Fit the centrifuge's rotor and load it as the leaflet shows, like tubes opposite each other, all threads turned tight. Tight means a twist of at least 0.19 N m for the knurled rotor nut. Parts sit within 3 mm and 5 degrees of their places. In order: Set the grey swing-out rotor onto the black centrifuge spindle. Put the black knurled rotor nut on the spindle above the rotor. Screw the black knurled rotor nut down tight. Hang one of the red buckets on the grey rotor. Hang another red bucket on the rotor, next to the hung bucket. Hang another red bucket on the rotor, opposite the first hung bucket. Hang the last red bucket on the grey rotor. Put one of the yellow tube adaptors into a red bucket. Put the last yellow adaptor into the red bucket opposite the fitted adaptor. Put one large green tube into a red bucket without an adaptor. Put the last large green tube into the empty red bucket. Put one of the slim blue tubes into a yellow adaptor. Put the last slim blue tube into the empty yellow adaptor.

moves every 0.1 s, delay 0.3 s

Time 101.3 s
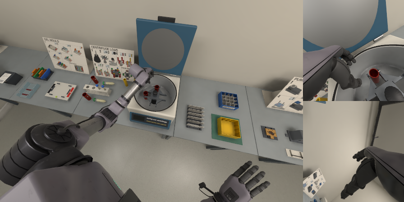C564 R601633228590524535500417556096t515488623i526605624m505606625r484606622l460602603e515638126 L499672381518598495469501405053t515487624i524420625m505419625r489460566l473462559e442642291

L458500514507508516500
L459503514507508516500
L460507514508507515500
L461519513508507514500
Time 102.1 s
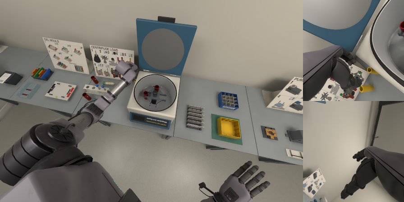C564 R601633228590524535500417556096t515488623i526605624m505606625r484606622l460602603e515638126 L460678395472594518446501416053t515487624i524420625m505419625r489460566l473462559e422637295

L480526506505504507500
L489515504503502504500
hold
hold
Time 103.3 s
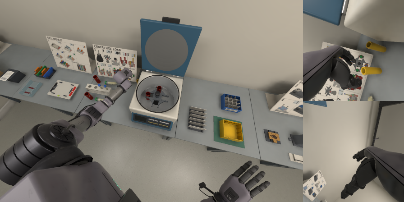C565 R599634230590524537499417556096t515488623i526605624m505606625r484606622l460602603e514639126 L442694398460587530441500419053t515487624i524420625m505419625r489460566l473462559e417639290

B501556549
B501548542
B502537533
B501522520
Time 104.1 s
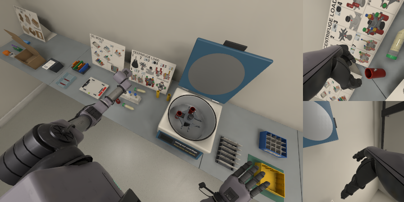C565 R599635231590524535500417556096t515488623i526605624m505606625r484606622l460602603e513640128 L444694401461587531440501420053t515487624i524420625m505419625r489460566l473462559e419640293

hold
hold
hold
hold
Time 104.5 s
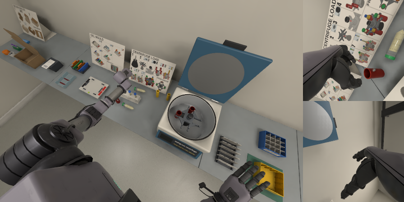C565 R599635230590524535500417556096t515488623i526605624m505606625r484606622l460602603e513640128 L445694401460587531439500420053t515487624i524420625m505419625r489460566l473462559e419640293

L499506500
L498510499500501500500
L499508498
hold
hold
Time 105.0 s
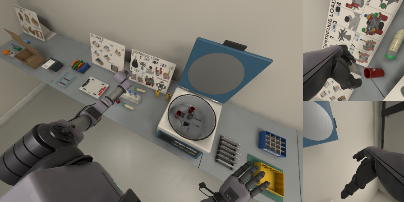C565 R599635230590524535500417556096t515488623i526605624m505606625r484606622l460602603e513640128 L445696401460587530439500420053t515487624i524420625m505419625r489460566l473462559e420640293

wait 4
L501500501
hold
hold
hold
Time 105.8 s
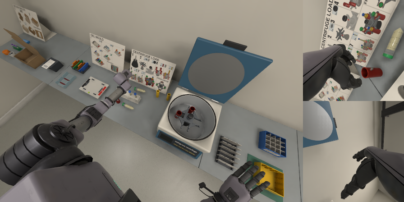C565 R599635230590524535500417556096t515488623i526605624m505606625r484606622l460602603e513640128 L444697400461587531439500421053t515487624i524420625m505419625r489460566l473462559e420640293

L498508501
L497517502
L496525503
L495528505t500498500i500502500m500501500
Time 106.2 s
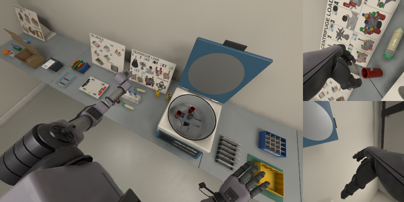C565 R599635230590524535500417556096t515488623i526605624m505606625r484606622l460602603e513640128 L445698401461587531439500421053t515487624i524420625m505419625r489460566l473462559e421641293

L496525504499500500500t500496500i500501500
L497518503t500491500i500504500m500504500r500500499l500500499
L498509501t500499500i500501500m500502500r500500501l500501500
L499503500r500500501
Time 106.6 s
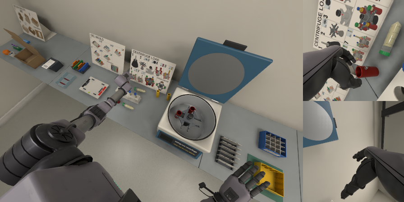C565 R599635230590524535500417556096t515488623i526605624m505606625r484606622l460602603e513640128 L443709402461587530439500421051t515486624i523420625m505419625r489460566l473462559e427640296

Ll500500501
Lt500499500i500502500m500501500
Lt500496500i500505500m500505500
hold
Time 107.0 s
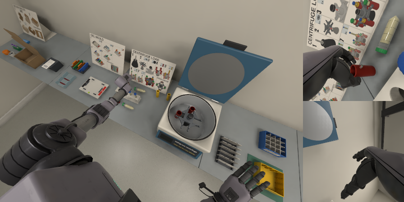C565 R599635230590524535500417556096t515488623i526605624m505606625r484606622l460602603e513640128 L442712403461587530439500421047t515484624i523422625m505422625r489460566l473463559e429640297

Lt500496500i500505500m500505500
Lt500497500i500505500m500505500
Lt500497500i500504500m500505500
Lt500501500i500505500m500505500
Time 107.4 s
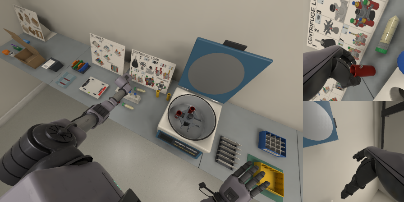C565 R599635230590524535500417556096t515488623i526605624m505606625r484606622l460602603e513640128 L442712403461587530439500421038t515480624i523427625m505427625r489460566l473462560e429640297

Lt500494499i500503499m500502499r500500499
Lt502478495i499509498m500508497r500500497l500500498
Lt504463487i499515495m500514494
Lt504461485i499519494m500518493r500500497l500500497
Lt504462485i498521494m500520492r500500497
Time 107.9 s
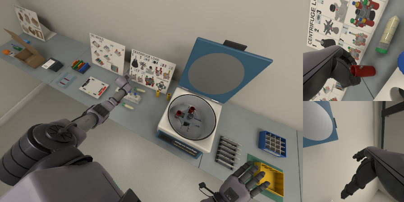C565 R600635230590524535500417556096t515488623i526605624m505606625r484606622l460602603e513640128 L442712403461587530439500421034t515480624i522431625m505431625r489460566l473462560e429640297

Li498521493r500500497l500500498
Lr500500497l500500498
Lt505462484r500500497l500500498
L500499500
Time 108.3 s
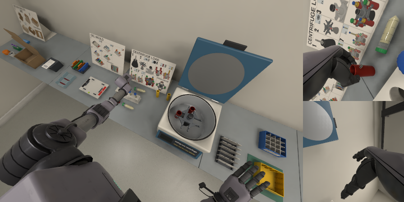C565 R599635230590524535500417556096t515488623i526605624m505606625r484606622l460602603e513640128 L442712403461587530439500421030t514476624i522431625m505431625r489460562l473462557e429640297

L500492500t505461484r500499497l500499498
L501484500500501500500
L504473497500504500500
L509465492500508500500r500498499l500499498
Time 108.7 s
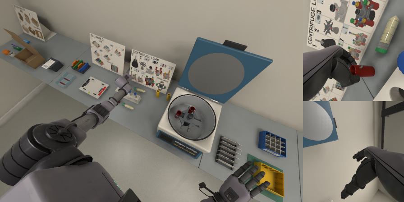C565 R600635230590524535500417556096t515488623i526605624m505606625r484606622l460602603e513640128 L442712403461587530439500421030t514476624i522432625m505431625r489460558l473462554e428640296

L514461487500512500500
L518459483500515500500
L521459481500517500500
L521459481500518500500
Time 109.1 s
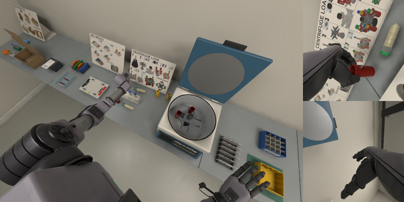C565 R599635230590524535500417556096t515488623i526605624m505606625r484606622l460602603e513640128 L445699400463587534432500426030t514477624i522432625m505431625r488458556l473461552e417640292

L521458481500518500500
L521457481500518500500
L520459482499517500500
L520459482499517500500
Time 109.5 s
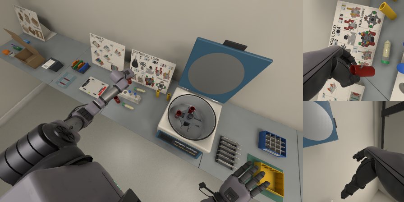C565 R600635230590524535500417556096t515488623i526605624m505606625r484606622l460602603e513640128 L454682393472586542416500446030t514477624i522432625m505431625r488457556l472461551e404635291

L520459483499517499500
L518462484499516499500
L515469487500513500500
L511478491500509500500
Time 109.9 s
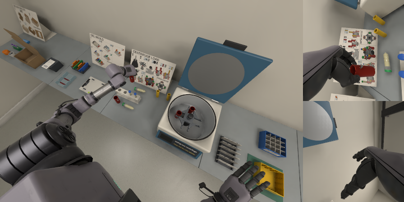C565 R600635230590524535500417556096t515488623i526605624m505606625r484606622l460602603e513640128 L463664385483586548405499468030t514477624i522432625m505431625r488457556l472461551e393625296

L506488495
L501496499t506461484l500499499
hold
L500500500500501499500
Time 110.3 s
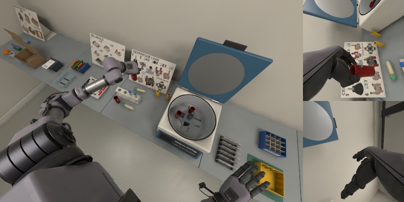C565 R600635230590524535500417556096t515488623i526605624m505606625r484606622l460602603e513640128 L469652380492586550401499485030t514477624i522432625m505431625r488457556l472461551e389617300

hold
L500499501500500500500
hold
hold
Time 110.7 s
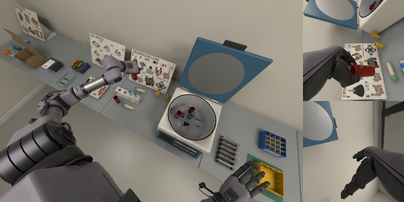C565 R600635230590524535500417556096t515488623i526605624m505606625r484606622l460602603e513640128 L469652379493586550401500486030t515477624i522432625m505431625r488457556l472460550e388616300

B500499499
B499493493
B499482481
B497470467
